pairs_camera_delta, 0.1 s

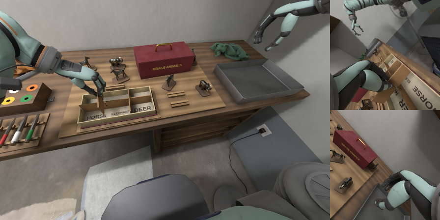R 302 -205 338, -6 55 84, -24 -82 52, 32, tips 13 17 104, 18 62 105, 4 62 105. L -221 -55 363, 0 53 85, -97 21 -13, 0, tips 13 -34 105, 18 -45 105, 4 -44 106. Base. Camera 400, 6 -54 -84

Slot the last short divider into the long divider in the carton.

R: position x=+0 y=+0 z=+0 grip=+1 thumb thumb_x=+0 thumb_y=+0 thumb_z=+0 index index_x=+0 index_y=+0 index_z=+0 middle middle_x=+0 middle_y=+0 middle_z=+0 | L: position x=+0 y=+0 z=+2 rotation rx=-0.2 ry=+1.1 rz=+1.7 thumb thumb_x=+0 thumb_y=-9 thumb_z=-3 index index_x=-1 index_y=+5 index_z=-2 middle middle_x=+0 middle_y=+4 middle_z=-2 | base forward=+0 left=+0 turn_left=+0.0
